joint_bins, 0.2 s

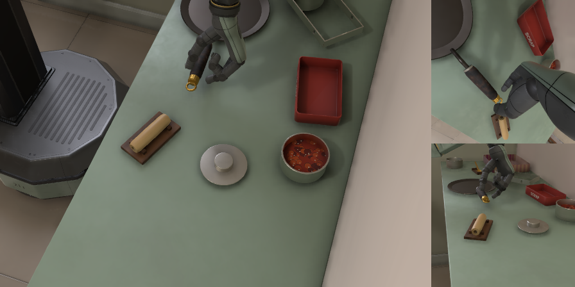R joints 8 43 72 -20 -108 -35, 677 -170 75, -51 -47 -72, 79 6 -61, 22, tips 19 27 149, 20 85 150, 8 52 90, -13 48 79. Torso joints 625. Camera 1009 -949 1122, -19 49 -85, 93 36 0

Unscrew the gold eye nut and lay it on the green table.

127 141 92 123 130 126 50 128 128 128 128 128 128 128 128 128 128 128 128 128
